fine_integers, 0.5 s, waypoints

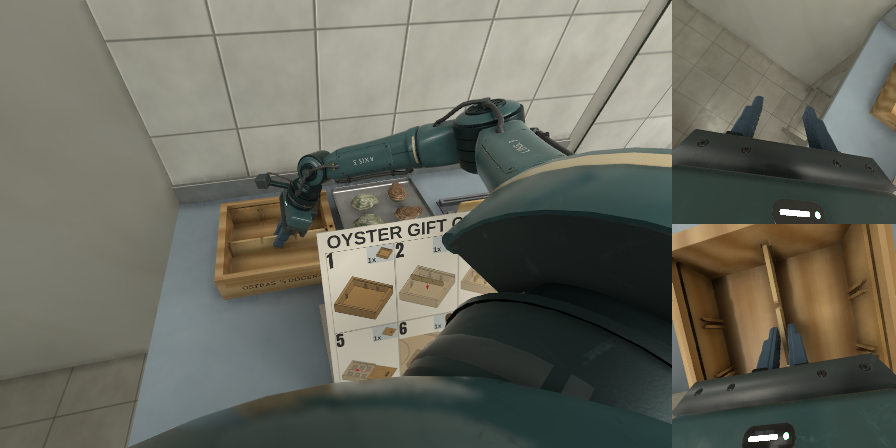R 534 -277 40, 25 40 -88, 86 -51 1, 12. L 483 218 204, 57 -10 -82, -16 -99 1, 56. Base. Head -42 46. Camera 89 -54 581, 52 -47 -72, -67 -74 0
53378,-27744,4025,-24674,-14069,-6258,1206,48314,21845,20445,29334,-2313,9280,5620,0,0,0,-7340,7979

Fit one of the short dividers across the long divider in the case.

53376,-27754,5427,-24681,-14074,-6248,2016,48316,21845,20452,29333,-2312,9283,5620,-23,8,0,-7337,7978
